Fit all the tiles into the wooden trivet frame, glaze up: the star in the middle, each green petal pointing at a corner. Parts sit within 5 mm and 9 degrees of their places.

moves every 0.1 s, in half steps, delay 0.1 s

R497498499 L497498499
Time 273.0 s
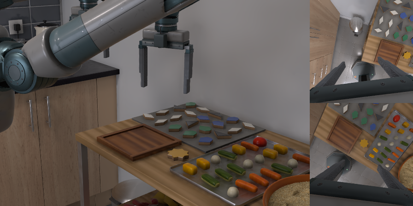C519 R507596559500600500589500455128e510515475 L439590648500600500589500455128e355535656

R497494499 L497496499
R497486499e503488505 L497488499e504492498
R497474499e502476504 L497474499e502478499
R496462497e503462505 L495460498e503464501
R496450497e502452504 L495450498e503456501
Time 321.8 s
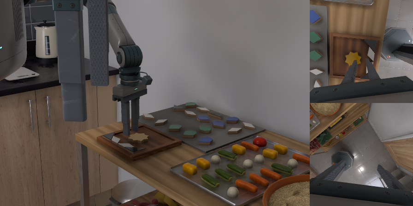C519 R479546377500600500493500400128e403465341 L482648599500600500446500416035e438531656

L654496511500416500500e588514463
L654494511501416497500e589516458
L652498512501416497500e588524452
L652502512501416497500e590524446
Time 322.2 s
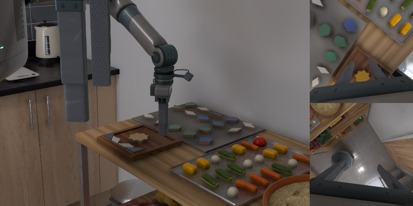C519 R480546377500600500493500400128e403464341 L510648601500600500495500400056e454534650

L649508511499420498500e593528439
L642512510499424498500e588532434
L620514510500434500500e577528437
L590512508502450499500
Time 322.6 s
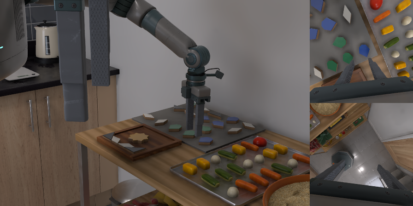C519 R480546377500600500493500400128e403464341 L537649603500600499543499410056e469538639

L554510506501470497500
L526502503501486497500
hold
hold
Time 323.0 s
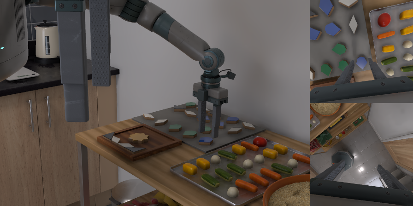C519 R480546377500600500493500400128e403465341 L547651604500600499559499419056e477542632

hold
hold
hold
L498514501502500499500
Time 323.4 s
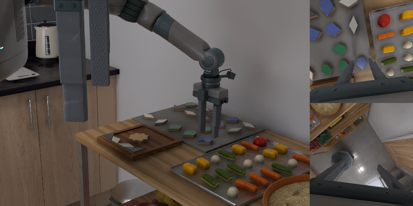C519 R479546377500600500493500400128e403465341 L547651604500600499559499419056e477542632

L498528501
L498532501
L498524501
L500514500
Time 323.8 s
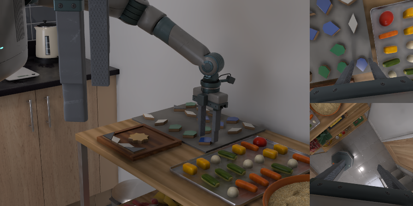C519 R479546377500600500493500400128e403465341 L547656604500600500559500419056e478544631

L497506499500500500488
hold
hold
hold
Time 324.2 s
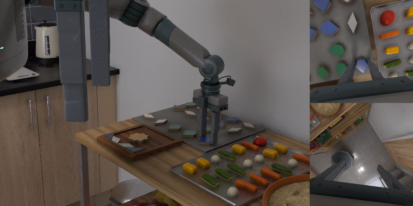C519 R479546377500600500493500400128e403465341 L547657604500600500559500419047e478545630

hold
L498498501502500499497
hold
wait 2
L497478499
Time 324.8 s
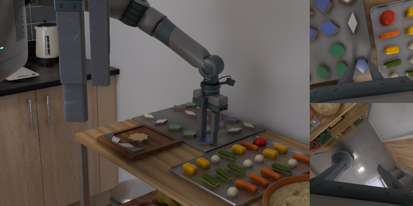C519 R479546377500600500493500400128e403465341 L547657604501600501559500419046e478545630

L493458499
L468448498498498501500
L430454493e459466544
L387470489498498501500e436470557
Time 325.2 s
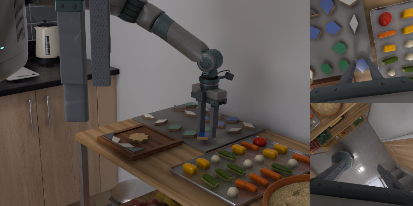C519 R480546377500600500493500400128e403465341 L544651604500600501560500420046e476542633

L354486487498498501500e421476562
L338496484498496501500e412478562
L331500485498496501500
L332502482498496501500
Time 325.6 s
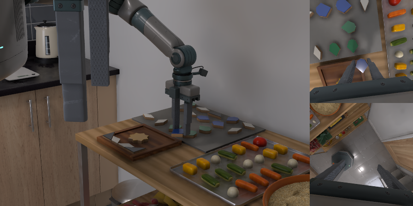C519 R479546377500600500493500400128e403465341 L519648602501600500561500421046e463537644

L333506484499496503500
L341508482499496503500
L354508485
L383508487498498501500
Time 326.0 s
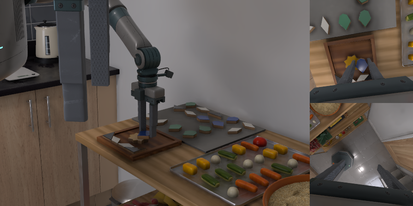C519 R479546377500600500493500400128e403465341 L490649599501600500563500422046e446535652

L416508491
L454504495
hold
L496500500
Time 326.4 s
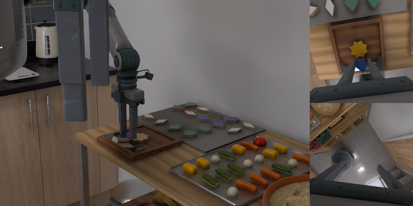C519 R479546377500600500493500400128e403464341 L476651597501600499563499423046e438534655

hold
hold
L499502503503498501500
L500508504
L500516504
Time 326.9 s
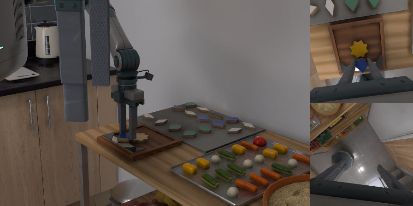C519 R479546377500600500493500400128e403464341 L476651598500600500564500423046e438534655

L499522503
L498520501e515504495
L498514501
L500508500
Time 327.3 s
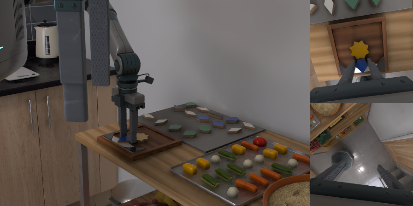C519 R479546377500600500493500400128e403465341 L476655598500600501564501423046e440536655

L497504499
hold
hold
hold
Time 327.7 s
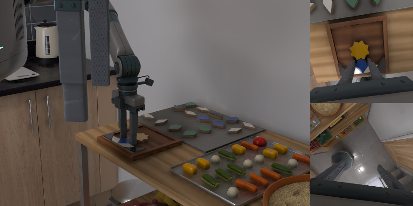C519 R479546377500600500493500400128e403465341 L476656598500600501564501423046e441536654

L498498501500498500505
hold
L498492501
L497464499
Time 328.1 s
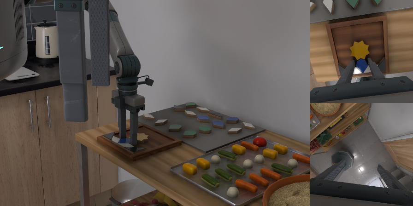C519 R479546377500600500493500400128e403465341 L476656598500600501565501424051e441536654

L499434498
L497440499
hold
hold
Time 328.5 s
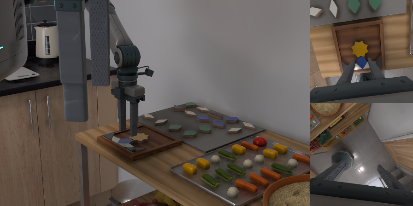C519 R479546377500600500493500400128e403464341 L476647598500600501565501424051e437532656

hold
hold
hold
L498498501 B501501500
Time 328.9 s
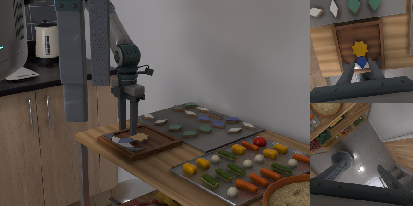C519 R480546377500600500493500400128e403464341 L476647598500600501565501424051e437532656

B508504499
B521511497
B535519495
B543523494
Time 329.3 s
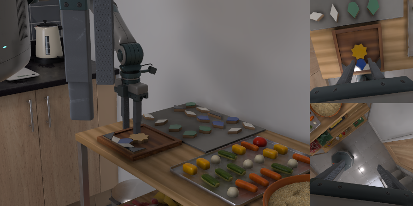C519 R482546378501600500492500400128e407464343 L481646600500600501564500423051e442532658

B545523494
B538520495
B526514497
B510506499
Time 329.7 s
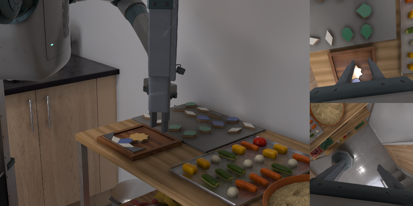C519 R504546386499600500491500400128e423464351 L505648607499600500563501422051e463532665

hold
hold
hold
hold
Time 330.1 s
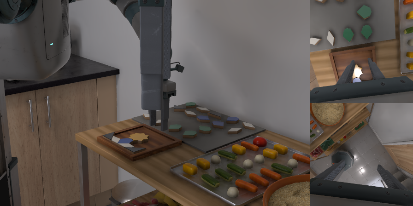C519 R500545385501600500491500400128e424465351 L502646607500600501563500422051e465531666

hold
hold
hold
hold
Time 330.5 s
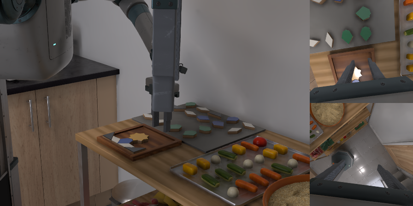C519 R504546386499600500491500400128e426464352 L505647607499600500563501422051e466532666

hold
hold
hold
L508502531500482500500
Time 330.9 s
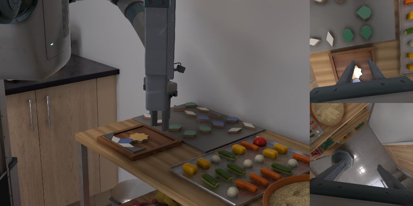C519 R502546386500600500491500400128e425465352 L504647607500600501563501422051e466532666

L516504566499462498500
L521504610499438498500
L527504636499424498493
L532502653500414500500
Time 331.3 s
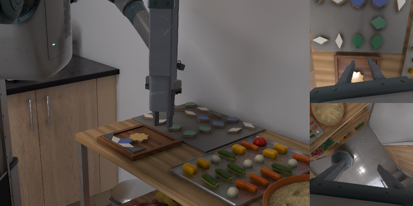C519 R502546386500600500491500400128e425465352 L507648620500600500581500441047e461529668

L537500657500410500500
L539500658502410499500
L538500659502410499500
L537502657502410499500
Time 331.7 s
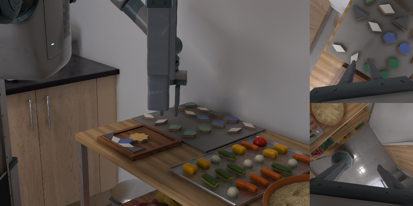C519 R502546386500600500491500400128e425465352 L514648648499600500600501493044e454525670

L534504656501410497500
L535508649501414497500
L532512638502422499500
L524514608502438499500
